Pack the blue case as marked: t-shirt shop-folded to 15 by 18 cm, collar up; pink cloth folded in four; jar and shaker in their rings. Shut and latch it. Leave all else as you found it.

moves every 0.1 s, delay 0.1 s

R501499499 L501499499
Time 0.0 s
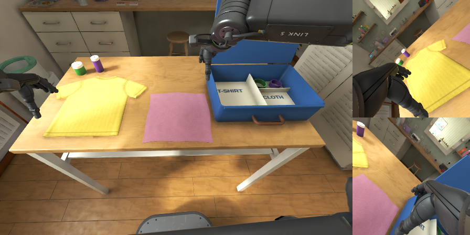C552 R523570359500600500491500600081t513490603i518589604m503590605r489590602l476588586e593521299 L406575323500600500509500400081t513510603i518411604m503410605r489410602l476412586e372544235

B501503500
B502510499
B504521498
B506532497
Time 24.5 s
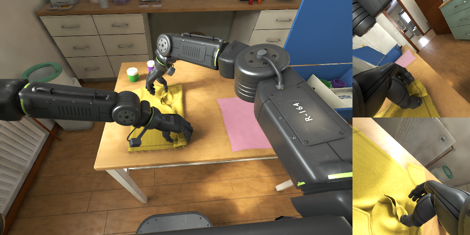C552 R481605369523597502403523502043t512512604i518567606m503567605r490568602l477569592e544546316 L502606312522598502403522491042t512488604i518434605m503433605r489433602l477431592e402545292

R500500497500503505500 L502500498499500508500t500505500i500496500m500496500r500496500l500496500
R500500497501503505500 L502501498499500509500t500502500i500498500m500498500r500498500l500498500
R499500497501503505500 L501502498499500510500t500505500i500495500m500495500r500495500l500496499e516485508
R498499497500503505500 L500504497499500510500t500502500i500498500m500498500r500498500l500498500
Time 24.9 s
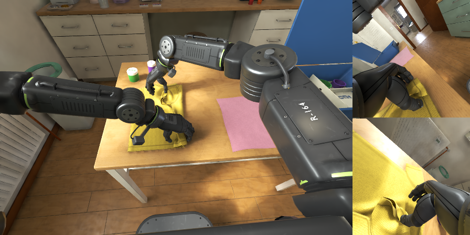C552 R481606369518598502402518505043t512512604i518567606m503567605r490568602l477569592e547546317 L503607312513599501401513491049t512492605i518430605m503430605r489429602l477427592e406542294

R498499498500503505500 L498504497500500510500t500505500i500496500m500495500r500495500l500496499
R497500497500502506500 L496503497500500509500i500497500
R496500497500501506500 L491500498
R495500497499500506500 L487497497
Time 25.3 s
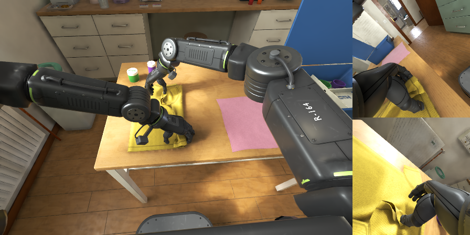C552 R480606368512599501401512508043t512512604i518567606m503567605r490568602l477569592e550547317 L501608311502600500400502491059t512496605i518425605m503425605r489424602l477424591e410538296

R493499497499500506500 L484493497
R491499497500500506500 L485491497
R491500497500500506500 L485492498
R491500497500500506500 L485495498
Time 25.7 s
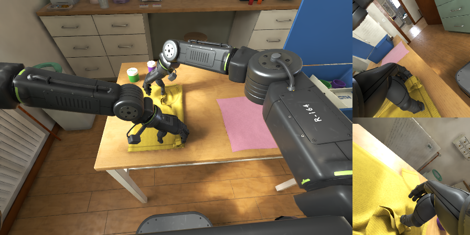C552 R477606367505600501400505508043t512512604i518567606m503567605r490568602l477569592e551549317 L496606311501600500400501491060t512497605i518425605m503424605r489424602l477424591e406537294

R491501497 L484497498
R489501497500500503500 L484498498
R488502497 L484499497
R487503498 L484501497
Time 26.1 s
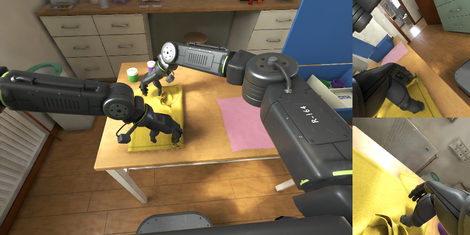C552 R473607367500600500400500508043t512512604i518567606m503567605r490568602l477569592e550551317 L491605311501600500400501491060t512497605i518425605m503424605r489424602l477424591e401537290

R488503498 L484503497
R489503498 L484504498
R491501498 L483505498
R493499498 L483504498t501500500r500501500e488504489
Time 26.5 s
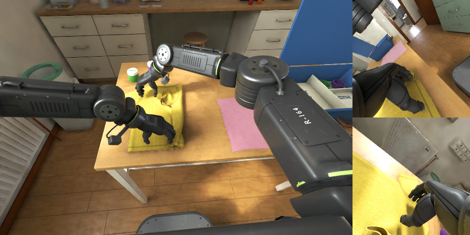C552 R469608366500600500400500508043t512512604i518567606m503567605r490568602l477569592e547552317 L485606310501600500400501491060t512497605i518425605m503424605r489424602l477424591e396539286

R494496498 L485503498e490501490
R496494499 L487501498t500498500i500502500m500502500r500502500l501500500
R496492499 L490498498t500493500i500504500r500506500l500504500
R497489498 L492494499t500498500i500502500r500502500l500501500
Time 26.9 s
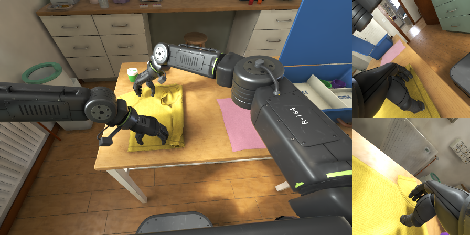C552 R467607366500600500400500508043t512512604i518567606m503567605r490568602l477569592e544552317 L480607310501600500400501491058t513496605i518426605m503425605r489425602l477425592e392539282

R497487498 L494490499t500494500i500504500m500502500r500504500l499504500
R498486498 L495486499t499500500i500501500m500503500r500499500l500499500
R499486499 L497484499t500496500i500503500m500501500r500499500
R499486499e495490499 L498484500t500501500i500501500m500502500r500499500l500499500
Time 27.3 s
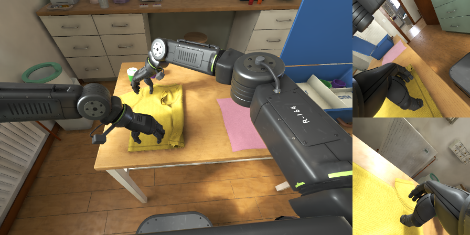C552 R466603366500600500400500508043t512512604i518567606m503567605r490568602l477569592e543550316 L477604309501600500400501491050t512491605i518429605m503428605r489428602l477427592e390539280

R500487499e497490499 L499485500i500500501r500501500
R500489498e497493500 L500487500i500499500
R501491499 L500490499
R501494499 L501492499
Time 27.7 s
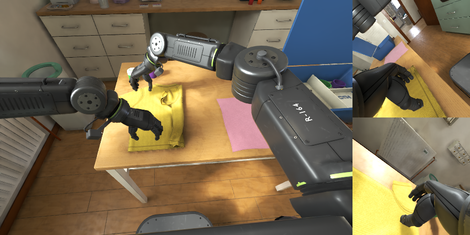C552 R465599366500600500400500508043t512512604i518567606m503567605r490568602l477569592e543547316 L477599310501600500400501491050t512492605i518429606m503429605r489429602l477427592e389537278

hold
hold
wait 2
R503499498 L500499500
R504499498t500501500i500499500m500499500r500499500l500499500 L498499500t500499500i500501500l500501500
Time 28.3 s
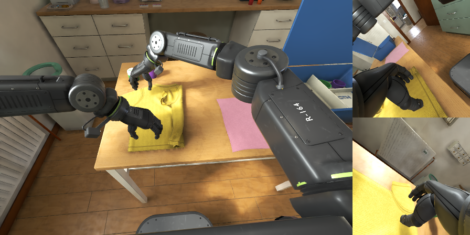C552 R465598366500600500400500508043t512512604i518567606m503567605r490568602l477569592e543547316 L477598310501600500400501491050t512492605i518429605m503429605r489429602l477427592e389537278

R506499498 L495499501
R508499498t500502500i500498500m500497500r500498500l500498500 L492498501r500501500
R511499498t501507499i500497499m500498499l500498500 L489497502500499500500m500501500
R514499498t500502500i500498500m500498500r500498500l500499500 L486496502r500501500
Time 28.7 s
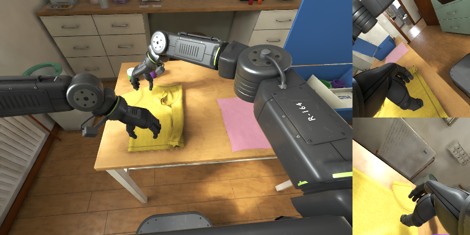C552 R467598366500600500400500508041t512513604i518566606m503566605r490567602l477568592e545547317 L475598310501600500400501491049t512491605i518430605m503429605r489429602l477428592e388537276

R517499498t500506500i500496500m500498500r500497500l500497500 L483496503t500495500i500503500m500502500
R519500498t501515497i499491499m500495499r500495500l500495500 L480496504t501500500i500501500m500501500r500501500l500501500
R521500498t500502500i500496500m500496500l500496500 L478496506t500495500i500503500m500502500
R523500498t500507499i500495499m500497500r500495500l500495500 L477496507500499501500t500499500i500501500m500501500r500502500l500501500
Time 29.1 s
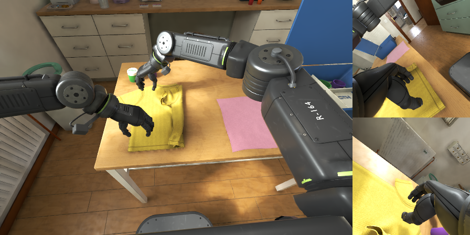C552 R471598366500600501400500508028t513521604i518561605m503563605r490563602l477565592e550546317 L469597311501600500400501490045t513489605i518431605m503431605r489430602l477428592e384539272

R523500498t499496502i500500501m500500501r500498500l500499500 L477496508t500501500l500501500
R524501498t500500501i500497500m500496500r500496500l500495500 L478495509t500501500m500501500l500501500e493501489
R524501499m500495500 L479496509e495499491
R524501499500500501500t501509498i500495499m500498499r500496500l500496500 L479496510500499500500r500501500l500501500
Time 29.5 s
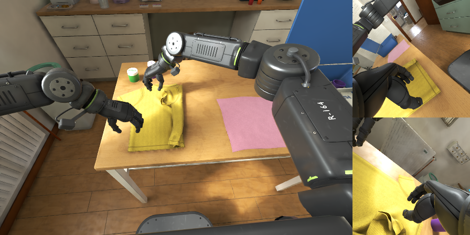C552 R479598366500600501400500508023t513523604i518557605m503560605r490559602l477561592e558546317 L461595314501600500401501489044t513489605i518432605m503432605r490432602l477430592e381540267

R525502499499500502500t502521493i500490497m500496498e521502497 L481497511i500501500m500501500
R527503499499500503500t500501500i500498500m500497500r500497500l500498500e522502497 L482497512i500501500r500502500l500501500
R528505499499500504500t500502499i500499500m500498500 L485497512500499501500t500494500i500503500m500502500r500501500
R527506499499500505500t499491504i500503502m500501502r500498500l500498500 L487498513t500498500i500502500r500501500l500501500
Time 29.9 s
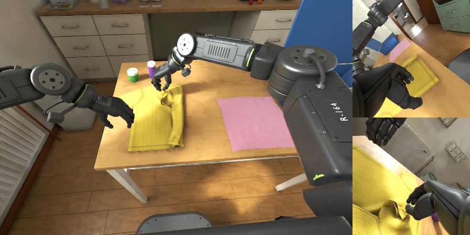C552 R487599366498600500400498508004t514536601i518549604m503554604r490554602l477556592e565546316 L454595318501600500401501489043t513489605i518433605m503433605r490433602l477431592e380540265

R522507499500500505500t499496502i500502501m500501501 L489498513t500494499i500503499m500502499r500501500
R517509500500500504500t500507498i500496499m500498499 L490499514500499500500t500501500i500501500m500501500l500501500
R510515499t500498500i500499500m500497500 L492499514r500501500l500501500
R505519498i500501500 L492499515500499500500t500502500r500501500l500502500
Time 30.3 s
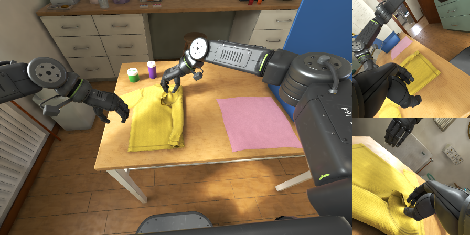C552 R494602366492600500401492509010t513530604i518551605m503554605r490553602l476555592e573549315 L450594323500600500401500488036t513484604i517436605m503435605r490434602l477432592e380541265

R499517498500500498500 L493499516m500501500l500501500
R493512498500500495500 L493499517t500499500r500501500l500501500
R484507498501500493500 L494500518501499500500i500501500r500501500
R477503498501500491500 L493500518i500501500r500502500l500501500
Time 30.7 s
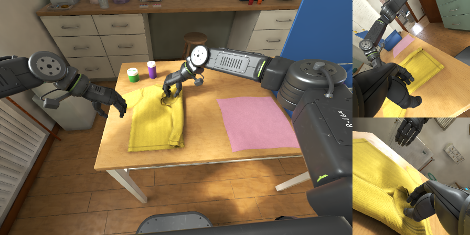C552 R494608366494600499401494508013t513527604i518552605m503552605r490553602l476555592e572553315 L447594328501600500401501487037t513486604i517436605m503436605r490435602l477433592e381541268

R475501498501500490500 L493500519t500495500i500503500m500502500
R475500498501500490500 L494500519500499501500t500499500i501500500m500501500l500501500
R476499498501500490500e463490504 L494500520i500501500m500501500
R476499498501500490500e462490503 L495500521500499501500t500501500m500501500r500501500l500501500e510499514
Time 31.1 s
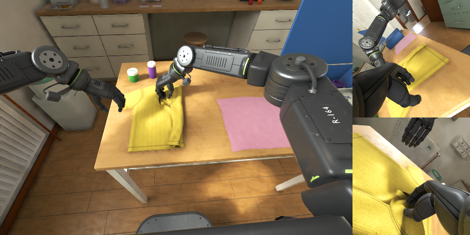C552 R487609365505600500400505508013t513527604i518552605m503552605r490553602l476555592e563550317 L445594335501600500401501486033t513483605i518438605m503437605r490436602l477434592e383542271

R475499498501500493500 L495500522501499500500e510499514
R475499499 L495500522501499500500r500501500l500502500
R476500498 L495501522t500499500i500501500m500501500
R479499498m500501500r500501500 L496501523500499500500i501500500r500501500
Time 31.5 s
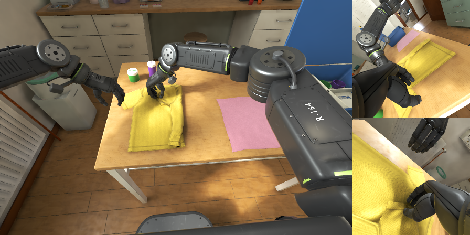C552 R479609365514599501401513508013t513527604i518552605m503552605r490553602l476555592e551548317 L442595342501600500401501485033t513484605i517438605m503438605r490437602l477436592e386542276

R484497497500500502500 L496501524500498500500t500494499i500503500m500502500
R488494496500500505500t500498501i500501501m500502500r500501500l500501500 L496501524t500499500i500501500m500501500r500501500l500501500
R492489494500500507500m500501500r500501500 L496501524t500495499i500503499m500502499r500501500
R495485493500500507500t500498500i500501500m500501500r500501500l500502500 L497502523501499501500t500501500i500501500m500501500r500501500
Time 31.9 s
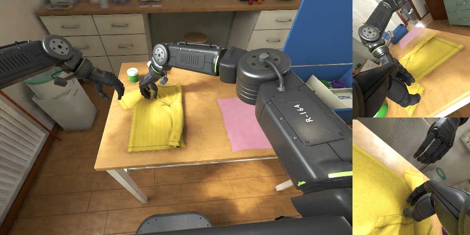C552 R472608364512599501401512508014t513526604i518553605m503553605r490553602l476555592e546549317 L441595350501600499401501484028t513480604i518440605m503439605r490438602l476437592e391543281

R497483492500500507500 L498502521i500500501
R499482491500500506500i500501500m500501500r500501500 L498501518i500498501m500499501r500501500e515502514
R500483492500500505500i500501500 L498501515i500499500m500500501e514500512
R501485493499500504500 L499500512i500500499m500501500
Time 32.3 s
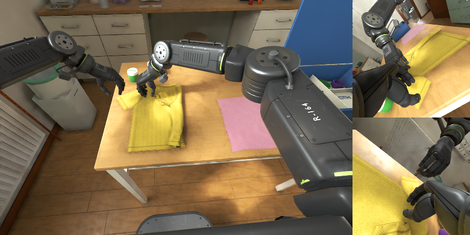C552 R470603362504600501400504508017t512524604i518554605m503554605r490554602l476556592e550547317 L439596358501600499401500483028t513481604i518440606m503440605r490439602l476437592e395545286

R501489494499500503500 L500500508i500501500m500500499
R501492495 L500500505
L500500503
hold
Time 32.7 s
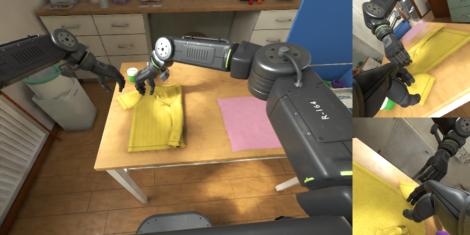C552 R470599360500600500400500508018t512524604i518554605m503555605r490555602l476557592e553545317 L438596362500600500401500483028t513481604i518440606m503440605r490440602l476437592e398544289

hold
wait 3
R501499496
R501499493i500501500e501497500 L502500499m500499500l500501500
R500499487500499500500e504494499 L502502500m500501501
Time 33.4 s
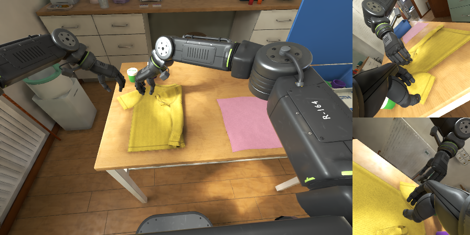C552 R470599360500600500400500508018t512524604i518554605m503555605r490555602l476557592e553545317 L438597362500600500402500483028t513481604i518441606m503440605r490440602l476437592e399544289

R499499482t500499500m500501500r500501500l500501500 L503503501
R498500475500498500500 L503504503m500501500
R497499470500497501500 L503505504
R497500467 L503506504
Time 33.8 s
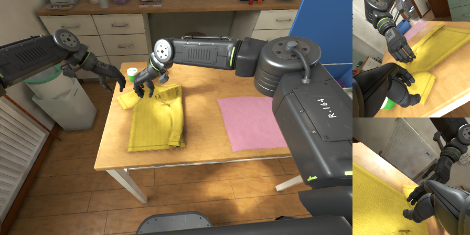C552 R470598355500600500400500507019t512524604i518555605m503555605r490556602l476557592e555542317 L439597363500600500402500483028t513481604i518441606m503441606r490440602l476438592e399545290

R497499466500497500500t500499500i500501500r500501500l501501500 L503507503
R497499466500497500500e506489498 L503507502
R497499467500497500500m500501500l500501500e503487498 L503507502t500499500m500501500r500501500
R496499467499497500500 L503507502t500496500i500503499
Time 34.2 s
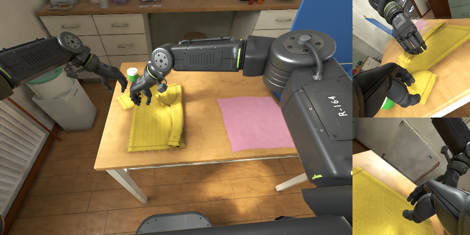C552 R468599344500600501400500504020t512523604i518556605m503556605r490556602l477558592e558539316 L439600364500600500402500483028t513481604i518441606m503441605r490440602l476438592e401547291

R496499467499497500500t500499500i500501500r500501500l500501500 L503507502t500499500i500501499
R497499467499497500500 L502507501
R497500467500497500500m500501500 L501507500i500499500
R497500467500497500500 L501507499
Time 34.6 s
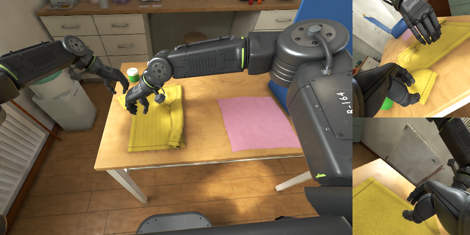C552 R467599333500600500400500501022t512522604i518557605m503556606r490557602l477559592e559535315 L440603365500600500401500483025t513479604i518442605m503441605r490441602l476438592e402548292

R496500467500497500500 L501507499
R496503466499497500500e494489498 L501508499
R495506464499497500500 L501508499
R495510464499496500500 L501508499
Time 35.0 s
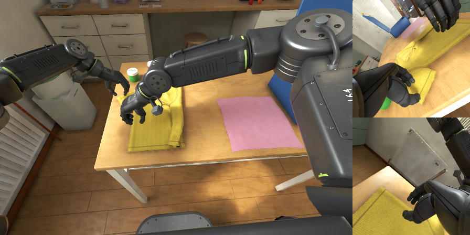C552 R466599323500600501400500497023t512522604i518557605m503557606r489558602l477559592e558531314 L440606366500600500401500483026t513480604i518441605m503441605r490441602l476438592e403550293

R496513465500496500500 L501507499
R497516471500496500500 L501508499
R498517478500497500500 L501508499
R499518486e496515504 L501507498
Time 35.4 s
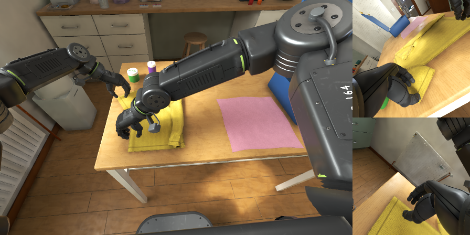C552 R464604312500600500400500493023t512522604i518557605m503557606r489558602l477559592e555528314 L440609366500600500402500483026t513480604i518441605m503441605r490441602l476438592e403552293

R500519492 L501505499
R501516497500499500500 L501504499
R501512499e502517504
hold
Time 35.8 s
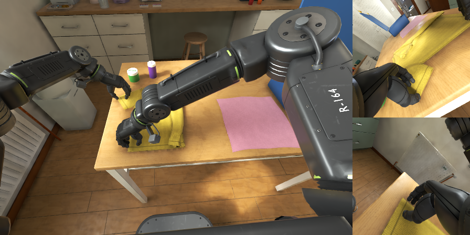C552 R464609308500600500400500491023t512522604i518557605m503557606r489558602l477559592e553532315 L440611366500600500401500483026t513480604i518441605m503442605r490441602l476438592e403553293

R501503499
Li500500501
Rt501499500 Lt500501501m500499501
hold
Li500499500
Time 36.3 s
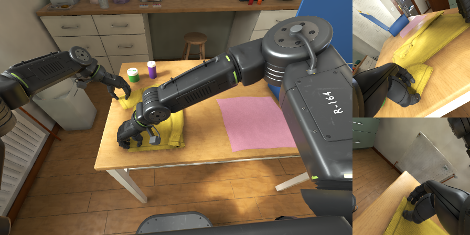C552 R464611308500600500400500491023t512522604i518557605m503557605r489558602l477559592e553535316 L440611366500600500402500483026t513480604i518442606m503442605r490441602l476438592e403553293

L501501499m500499500
R501501499 L501502499
R502501499t501502500i500498500m500499500r500496500l500496500 Lt500498500i500502500m500501500r500502500l501503500
R503501499t501509498i500495499m500497499r500494500l500494500 L502502499t500494499i500503500r500505500l501505500
R504501499t502516496i500492498m500495499 L504502499t501488497i500506499m500503499r500506500l500507500
R505501500t502516495i499491497m500495498r500496500l500497500 L504502499t502482494i500509497m500505498r500505500l500506500
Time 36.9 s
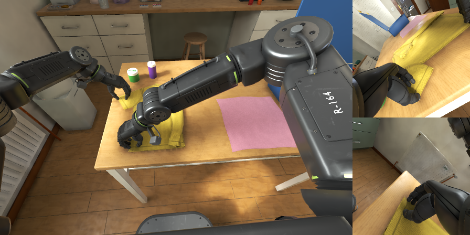C552 R464611309500600500400500491016t513526603i518554605m503555605r489553603l477555592e553535316 L440611366500600500402500483021t512477604i518444605m503443605r490444602l477442592e403553294

R505501500t501511496m500496499r500497500l500498500 L504502499t502484495i500509498m500505499r500504500
R505500499t500506498i500496499m500497499r500497500l500497500 L504501499l500502500
R505500499 L504500499t500496499m500502500r500502500l500502500
R505500499i500495499m500498500 L504501499t500495499i499504499m500503500r500503500l500503500
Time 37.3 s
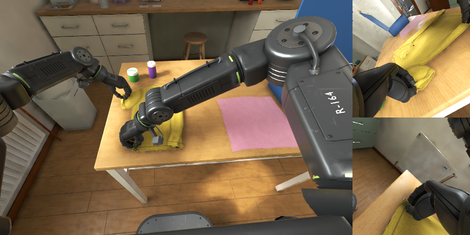C552 R465612308500600500400500491001t514536601i517549604m503551603r490549603l477551592e555535316 L441611366500600500402500483001t514463601i518451604m503448604r490449602l477447592e404553294

R505500500t501506498m500498500r500498500l500498500 L505501499t500494498i499505499
R506500500i500494499m500497500 L505501499m500502500r500502500l500502500
Rt501507498r500498500l500498500 L504501499t501493498i500506498m500502500r500502500l500502500
Ri500493498m500497499 Li500506498m500502500
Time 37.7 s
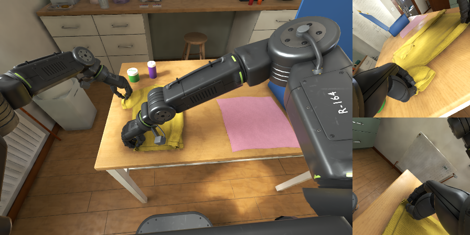C552 R467612309500600500400500491000t514536601i518549604m503549604r490547603l477549592e556535316 L443611366500600500402500483000t514463601i517451604m503451604r490452602l477450592e404553294

R502500499t500508497i499493498m500497499r500498500l500498500 Lt501492497i500507498r500502500l500502500
Rt500509497i499492498 Lm500502500
Rm500497499 Lt500492497r500502500l500502500
Rr500498500l500499500 Li500508497
Rt501510496i500491497m501496499l500498500 Lt501491496m500502499
hold
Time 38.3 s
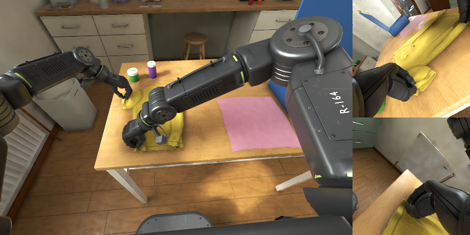C552 R467611309500600500400500491000t514536602i517548605m503548604r489545603l477546592e557535316 L443611366500600500402500483000t514463602i518451605m503453604r490455602l477453592e404553294

hold
L501500499
R501500499r500499500 L501497499
R501499499i499491497 L502492499
R501498498500500501500m500496499 L503487499
R502497498t500511496 L505483499500499501500e501489502
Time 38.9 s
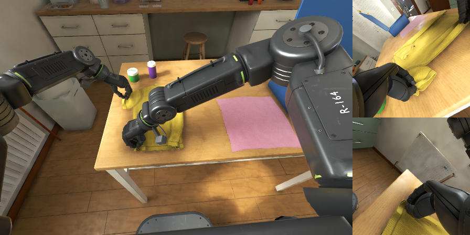C552 R467611309500600500400500491000t514536602i518548605m504547604r489543603l477545592e557535315 L443611366500600500402500483000t514462601i518451605m503454603r490455602l477453592e404553294

R503496498t501511495i500490496l500499500 L508480499500499502500e503485501
R503495499500500502500t501512495r500499499 L510479499500500503500
R504495499m500496498 L514478499500500503500
R505494499500500503500r500499500 L517479500500500504500
